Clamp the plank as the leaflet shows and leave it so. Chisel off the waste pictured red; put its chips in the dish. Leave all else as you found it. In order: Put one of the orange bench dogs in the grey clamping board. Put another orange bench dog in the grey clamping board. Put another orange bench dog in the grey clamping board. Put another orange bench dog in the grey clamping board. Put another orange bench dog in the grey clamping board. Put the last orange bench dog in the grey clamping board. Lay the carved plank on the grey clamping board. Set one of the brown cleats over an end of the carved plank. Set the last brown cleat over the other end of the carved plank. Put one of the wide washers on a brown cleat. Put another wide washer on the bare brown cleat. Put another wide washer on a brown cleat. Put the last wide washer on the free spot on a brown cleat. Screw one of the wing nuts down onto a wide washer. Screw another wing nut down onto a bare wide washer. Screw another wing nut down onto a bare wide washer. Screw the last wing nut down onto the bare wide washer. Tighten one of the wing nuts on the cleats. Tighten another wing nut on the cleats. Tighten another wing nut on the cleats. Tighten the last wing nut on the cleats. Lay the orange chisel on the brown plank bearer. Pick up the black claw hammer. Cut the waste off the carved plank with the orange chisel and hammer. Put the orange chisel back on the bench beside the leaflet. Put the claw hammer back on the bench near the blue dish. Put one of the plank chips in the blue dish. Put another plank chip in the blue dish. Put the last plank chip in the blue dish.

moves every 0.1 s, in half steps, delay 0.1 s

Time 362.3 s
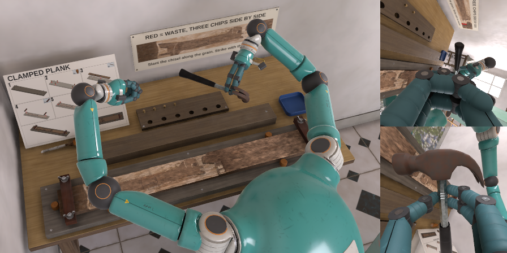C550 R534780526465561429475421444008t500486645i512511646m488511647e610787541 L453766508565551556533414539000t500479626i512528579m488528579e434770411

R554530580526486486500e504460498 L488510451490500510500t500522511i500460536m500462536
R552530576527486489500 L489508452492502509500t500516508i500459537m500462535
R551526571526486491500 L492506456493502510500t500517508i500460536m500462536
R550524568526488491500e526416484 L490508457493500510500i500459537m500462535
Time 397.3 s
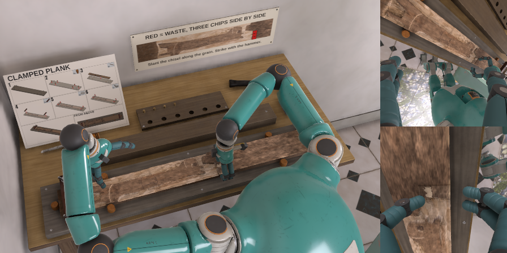C550 R525838478499600503530503405055t500464634i512535636m488536636e573775534 L438779445533590528563457565126t500575645i512426647m488425647e436764366

R500514500500500500500
R499508497
R502504494
R504504491
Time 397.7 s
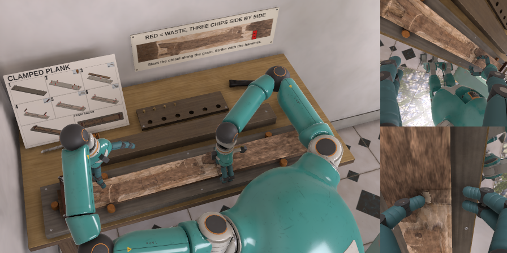C550 R525841478499600503530503405055t500463634i512535636m488536636e572776534 L438779445533590528563457565126t500575645i512426647m488425647e436764366

R502504489
R502504489
R502504489t500503498i500498496m500497496
R502508494t500503500i500499500m500499500
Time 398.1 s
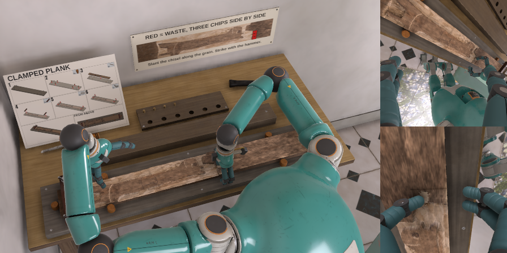C550 R525841476498600503530504405056t500462634i512535636m488535635e571776533 L438779445533590528563457565126t500575645i512426647m488425647e436764366

R502510501t500505500i500497500m500497500
R501510503t500506500i500496500m500496500
R501512503t500504500i500497499m500497499
Rt500504500i500497498m500497498
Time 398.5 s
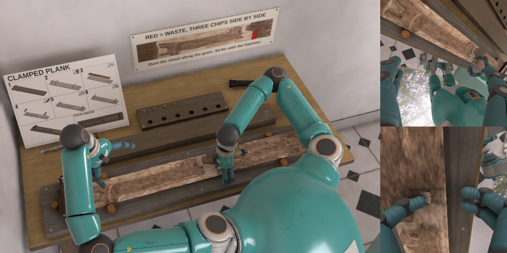C550 R525842476498600504530504405048t500467632i512532634m488531634e571776534 L438779445533590528563457565126t500575645i512426647m488425647e436764366

Rt500504500i500498498
Rm500498498
Rt500503500i500498499
Rt500505498i500496497m500495497
